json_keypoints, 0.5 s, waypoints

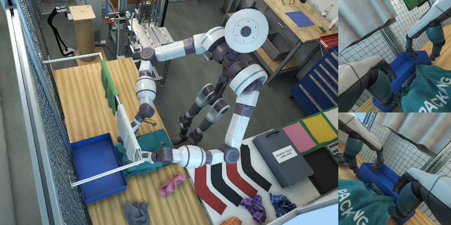R 789 49 160, 34 8 -94, 91 23 35, 45, tips 21 25 153, 30 91 155, 6 91 155. L 811 209 160, 30 -16 -94, -82 47 -34, 46, tips 21 -25 153, 30 -91 154, 6 -91 154. Base. Camera 1164 687 1669, -42 -39 -82, -84 51 19
{"right": {"points": [749.1, 39.0, 272.1, 759.7, 41.4, 148.2, 819.3, 56.2, 170.9], "thumb": [21.3, 25.1, 153.3], "index": [29.7, 90.7, 154.8], "middle": [5.5, 91.3, 154.8]}, "left": {"points": [775.0, 228.2, 273.2, 784.0, 224.2, 149.1, 837.9, 193.5, 171.5], "thumb": [21.4, -24.7, 153.2], "index": [29.7, -90.9, 154.4], "middle": [5.8, -91.1, 154.3]}, "base": [0.0, 0.0, 0.000]}

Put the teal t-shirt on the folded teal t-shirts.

{"right": {"points": [580.5, 50.8, 266.5, 591.9, 52.7, 142.7, 652.3, 62.6, 165.6], "thumb": [21.3, 25.2, 153.3], "index": [29.7, 91.0, 154.9], "middle": [5.8, 91.9, 154.7]}, "left": {"points": [609.1, 266.8, 266.7, 619.7, 260.5, 142.9, 675.2, 233.9, 166.5], "thumb": [21.4, -24.8, 153.2], "index": [29.6, -90.5, 154.6], "middle": [5.8, -91.3, 154.4]}}
